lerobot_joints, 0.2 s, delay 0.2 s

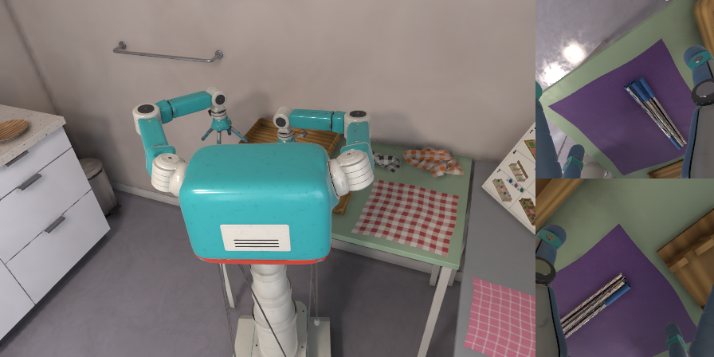R joints 81 27 -74 86 82 -87 -93, 464 -50 81, 0 -1 -100, -97 23 0, 126, tips 0 -70 123, 96 0 108, 0 71 123, -96 0 109. L joints 87 51 -78 86 96 -85 -135, 522 217 150, 0 -1 -100, 99 -13 0, 126, tips 0 71 123, 96 0 109, 0 -71 123, -96 0 109. Torso joints 425. Base. Camera -897 -175 1095, 77 12 -62, 9 -99 -9
{"right_j1.pos": 80.6, "right_j2.pos": 27.1, "right_j3.pos": -73.7, "right_j4.pos": 85.8, "right_j5.pos": 82.3, "right_j6.pos": -87.4, "right_j7.pos": -92.7, "right_grip.pos": 100, "right_thumb_x.pos": 0.0, "right_thumb_y.pos": -70.5, "right_thumb_z.pos": 123.1, "right_index_x.pos": 96.0, "right_index_y.pos": 0.0, "right_index_z.pos": 108.3, "right_middle_x.pos": 0.0, "right_middle_y.pos": 70.8, "right_middle_z.pos": 123.5, "right_ring_x.pos": -95.8, "right_ring_y.pos": 0.0, "right_ring_z.pos": 109.0, "left_j1.pos": 86.6, "left_j2.pos": 51.5, "left_j3.pos": -78.4, "left_j4.pos": 86.1, "left_j5.pos": 96.2, "left_j6.pos": -84.8, "left_j7.pos": -135.5, "left_grip.pos": 100, "left_thumb_x.pos": 0.0, "left_thumb_y.pos": 71.0, "left_thumb_z.pos": 123.4, "left_index_x.pos": 95.7, "left_index_y.pos": 0.0, "left_index_z.pos": 109.0, "left_middle_x.pos": 0.0, "left_middle_y.pos": -71.0, "left_middle_z.pos": 123.4, "left_ring_x.pos": -95.7, "left_ring_y.pos": 0.0, "left_ring_z.pos": 109.0, "t1.pos": 424.6, "forward.pos": 0.0, "left.pos": 0.0, "turn_left.pos": 0.0}

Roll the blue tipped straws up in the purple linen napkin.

{"right_j1.pos": 80.8, "right_j2.pos": 25.9, "right_j3.pos": -73.8, "right_j4.pos": 83.7, "right_j5.pos": 82.2, "right_j6.pos": -87.2, "right_j7.pos": -93.6, "right_grip.pos": 75, "right_thumb_x.pos": 0.0, "right_thumb_y.pos": -54.8, "right_thumb_z.pos": 123.2, "right_index_x.pos": 95.6, "right_index_y.pos": 0.0, "right_index_z.pos": 108.7, "right_middle_x.pos": 0.0, "right_middle_y.pos": 50.9, "right_middle_z.pos": 123.6, "right_ring_x.pos": -96.0, "right_ring_y.pos": 0.0, "right_ring_z.pos": 109.0, "left_j1.pos": 86.0, "left_j2.pos": 49.7, "left_j3.pos": -78.7, "left_j4.pos": 84.6, "left_j5.pos": 95.4, "left_j6.pos": -84.1, "left_j7.pos": -135.4, "left_grip.pos": 76, "left_thumb_x.pos": 0.0, "left_thumb_y.pos": 56.0, "left_thumb_z.pos": 123.5, "left_index_x.pos": 96.0, "left_index_y.pos": 0.0, "left_index_z.pos": 108.7, "left_middle_x.pos": 0.0, "left_middle_y.pos": -51.0, "left_middle_z.pos": 123.5, "left_ring_x.pos": -96.0, "left_ring_y.pos": 0.0, "left_ring_z.pos": 108.7, "t1.pos": 424.6, "forward.pos": 0.0, "left.pos": 0.0, "turn_left.pos": 0.0}
